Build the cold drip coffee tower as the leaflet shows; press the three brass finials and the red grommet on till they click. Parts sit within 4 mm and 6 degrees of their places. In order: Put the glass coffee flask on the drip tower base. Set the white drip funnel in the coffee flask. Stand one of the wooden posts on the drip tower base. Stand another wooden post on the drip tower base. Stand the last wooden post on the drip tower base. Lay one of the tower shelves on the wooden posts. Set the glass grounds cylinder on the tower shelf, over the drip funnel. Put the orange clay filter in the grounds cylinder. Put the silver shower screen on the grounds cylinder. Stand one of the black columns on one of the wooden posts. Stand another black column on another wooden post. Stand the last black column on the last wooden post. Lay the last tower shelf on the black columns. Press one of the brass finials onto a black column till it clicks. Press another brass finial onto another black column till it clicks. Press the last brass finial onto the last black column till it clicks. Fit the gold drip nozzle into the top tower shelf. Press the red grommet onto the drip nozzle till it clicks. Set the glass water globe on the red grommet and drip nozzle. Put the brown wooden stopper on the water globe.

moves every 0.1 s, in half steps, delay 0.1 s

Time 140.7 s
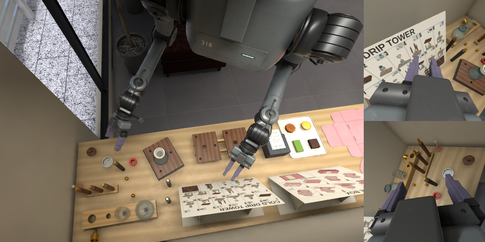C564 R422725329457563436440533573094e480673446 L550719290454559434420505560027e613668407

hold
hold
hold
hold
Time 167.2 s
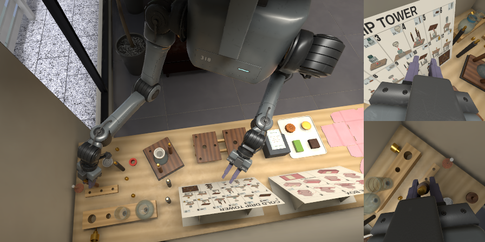C564 R398742288472587458417500555025e461695384 L550736291454559434420505560027e613685408

R603502544500492500500
R602502550501492498500
R597502557501490498500
R593502564500490500500
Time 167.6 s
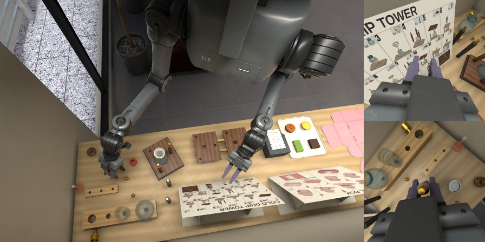C564 R420742298475587457413500550025e474700400 L550736291454559434420505560027e613685408

R589500571500490500500
R581500577500490500500
R573500583500490500500
R567504588500490500500
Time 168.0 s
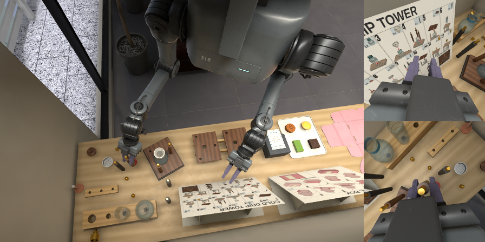C564 R439741314478586455410500543025e483699420 L550736291454559434420505560027e613685408

R563514588501488498500
R557536578501490498500
R547554565
R529558542500498500500
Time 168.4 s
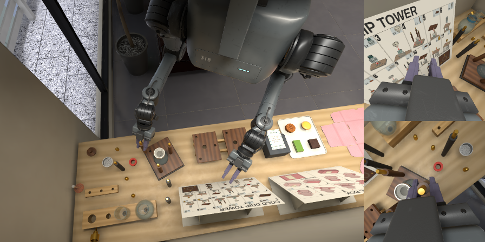C564 R452747333482587454407500537025e491692441 L550736291454559434420505560027e613685408

R513550519
R503528503
R500508500
hold
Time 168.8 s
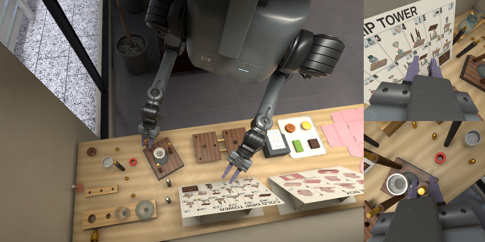C564 R455755336482587453407500536025e491689447 L550736291454559433420505560027e613685408

hold
R500506500497500501500
R500512500
R500516500
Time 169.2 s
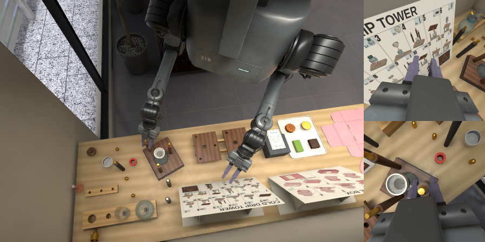C564 R455756337482586453407500536025e491689447 L550736291454559433420505560027e613685408

R500518500
R500520500
R500522500
R500514500
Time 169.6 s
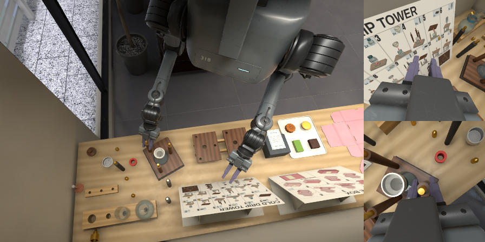C564 R455761337482586453407500536025e491689447 L550736291454559434420505560027e613685408

hold
hold
R502502501500500500511
hold
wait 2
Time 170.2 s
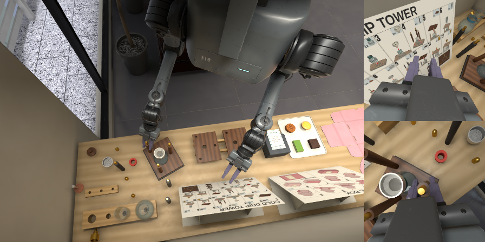C564 R455762337481586452407500536025e491690446 L550736291454559434420505560027e613685408

hold
R500500500
hold
hold
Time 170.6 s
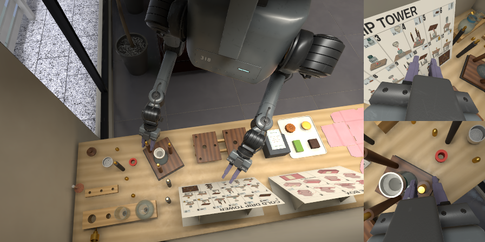C564 R455762337482586453407500536036e491690446 L550736291454559434420505560027e613685408

hold
hold
hold
R500480500
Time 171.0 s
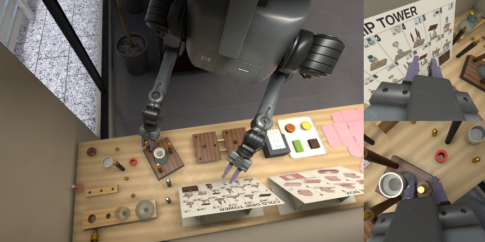C564 R455762337482586453407500536036e491690446 L550736291454559434420505560027e613685408

R500460500
R500452500
R500452500
R500452500
